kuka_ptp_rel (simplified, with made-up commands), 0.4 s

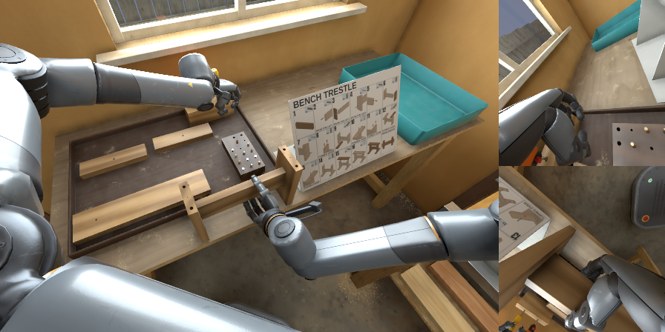R joints 65 36 -113 115 -16 -54 -75, 442 99 945, 74 67 -1, 0 -1 -100, 63, tips 17 5 124, 27 85 125, 6 85 124, -16 85 121. L joints 74 67 -96 90 62 -30 48, 695 266 985, 2 1 -100, -98 22 -2, 7, tips 17 -29 108, 25 -63 109, 6 -44 75, -13 -40 67. Torso joints 752. Base. Camera 120 21 1498, 57 17 -80, 29 -96 0

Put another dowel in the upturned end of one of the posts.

R: PTP_REL {A1 -0.19, A2 -0.14, A3 -0.05, A4 -0.31, A5 -0.21, A6 0.08, A7 0.10}
R: GRIP(48.4)
L: PTP_REL {A1 -0.95, A2 -1.06, A3 -3.04, A4 0.47, A5 1.67, A6 5.85, A7 -6.89}
L: GRIP(7.2)
SET_torso({t1 1.8})
